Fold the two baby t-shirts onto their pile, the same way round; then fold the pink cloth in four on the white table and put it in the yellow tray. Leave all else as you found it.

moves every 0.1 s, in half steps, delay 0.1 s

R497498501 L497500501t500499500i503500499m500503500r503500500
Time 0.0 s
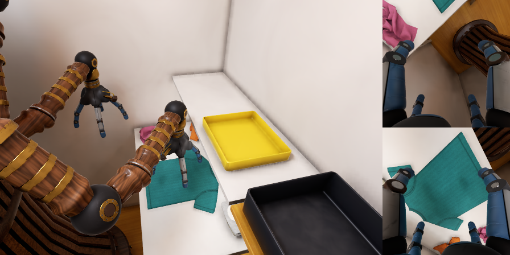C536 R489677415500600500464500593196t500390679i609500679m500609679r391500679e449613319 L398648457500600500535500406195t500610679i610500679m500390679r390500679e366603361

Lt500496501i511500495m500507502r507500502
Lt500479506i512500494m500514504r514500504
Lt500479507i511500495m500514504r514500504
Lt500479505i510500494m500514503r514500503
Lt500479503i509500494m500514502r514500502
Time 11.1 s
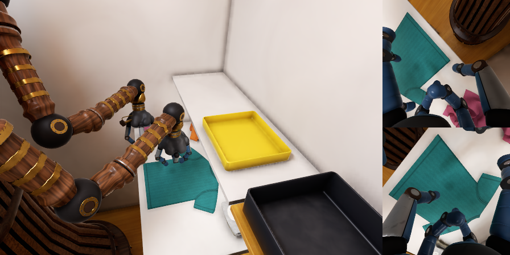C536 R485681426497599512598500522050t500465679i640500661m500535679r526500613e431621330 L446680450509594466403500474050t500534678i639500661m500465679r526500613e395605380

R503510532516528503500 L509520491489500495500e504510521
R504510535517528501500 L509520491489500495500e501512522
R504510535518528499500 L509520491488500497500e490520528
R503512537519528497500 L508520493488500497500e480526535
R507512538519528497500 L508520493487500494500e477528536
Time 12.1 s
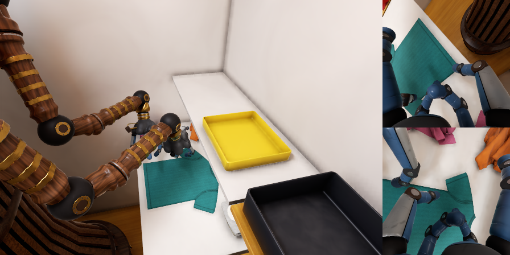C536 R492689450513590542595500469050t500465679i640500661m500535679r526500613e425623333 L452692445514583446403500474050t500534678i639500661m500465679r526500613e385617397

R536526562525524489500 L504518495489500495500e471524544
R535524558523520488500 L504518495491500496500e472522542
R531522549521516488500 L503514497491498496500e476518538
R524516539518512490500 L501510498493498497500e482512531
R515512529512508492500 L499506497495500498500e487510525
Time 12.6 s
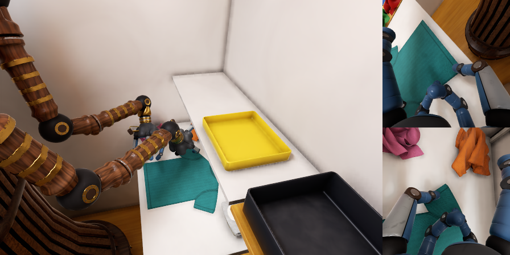C536 R501696465528579554588501452050t500465679i640500661m500535679r526500613e429620339 L453696444516578439403500474050t500534678i639500661m500465679r526500613e378622407

R511504518508506493500 L499504497496500498500e493506516
R504502506504502495500 Le498504510
L499498497
hold
hold
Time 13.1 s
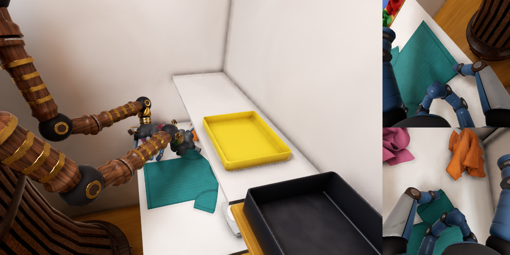C536 R503697468532577556587500450050t500465679i640500661m500535679r526500613e429620340 L453697444517577438403500474050t500534678i639500661m500465679r526500613e376623408

hold
hold
R499498497
L499498497
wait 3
L498500499e495502511
R499502497 L498502499e488506517
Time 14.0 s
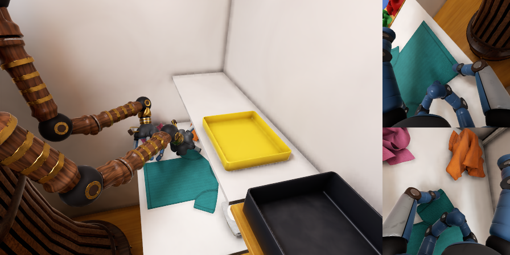C536 R503697468532577556587500450050t500465679i640500661m500535679r526500613e429620340 L454697444517577438404500474050t500534678i639500661m500465679r526500613e376623409

R499504497 L498504499e485508518
R498506499 L499506497e485508518
R498508499 L497510497e485506518
R499510497 L497510497e487506518
R499510497 L498510499e486506520
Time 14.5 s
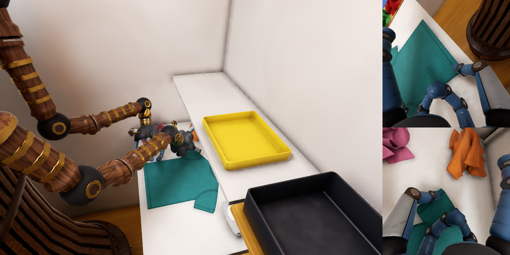C536 R503698468532577556587500450050t500465679i640500661m500535679r526500613e429620340 L454699444516577438403500474050t500534678i639500661m500465679r526500613e372625412

R498508499 L499508497e487506518
R498504499 Le485506518
R497502497 L496502498
hold
R499500497 L499500497e496502509
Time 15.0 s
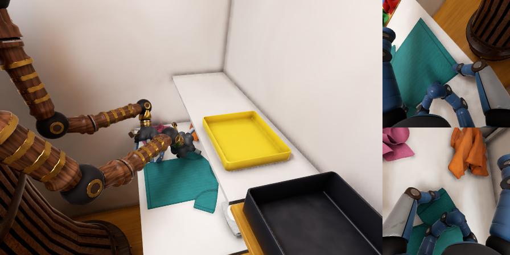C536 R503701467532577556587500450050t500465679i640500661m500535679r526500613e430620341 L453701444517577438403500474050t500534678i639500661m500465679r526500613e368626416

hold
hold
R498500499 L498500499e495502511
R498502499 L498502499e488504517
R498504499 L496504498e486504520
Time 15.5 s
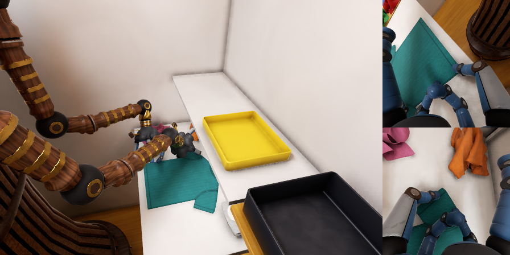C536 R503701467532577556587500450050t500465679i640500661m500535679r526500613e430620341 L454701444517577438404500474050t500534678i639500661m500465678r526500613e367627417

L497504497e487504518
R499504497 Lt500501501
Lt500502502
Lt500504503
Rt500499501 Lt500505504
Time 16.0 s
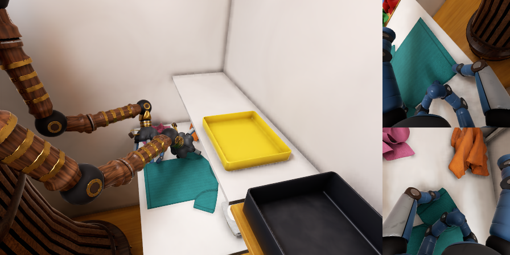C536 R503701467532576556587500450049t500465679i640500661m501534679r526500613e430619341 L453701444516577438403499474048t500533678i639500661m501465678r526500613e365627420

Lt500507504
Lt500508503
Lt500509502
Lt500510501
Rm499494501 Lt500510500
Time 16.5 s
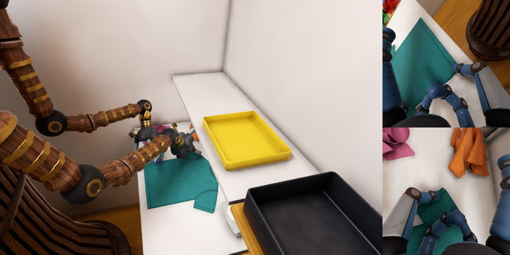C536 R503701467532576556587500450049t500465679i640500661m501534679r526500613e430619341 L454701444516577438403499474050t500535679i639500661m501465678r526500613e365627420

Rt500508502 Lt500508499
R498504499t500508501 Lt500504500
Rm499494500 Lt500499501
Rm499494500 Lt500494502
Rm499494500 Lt500493503
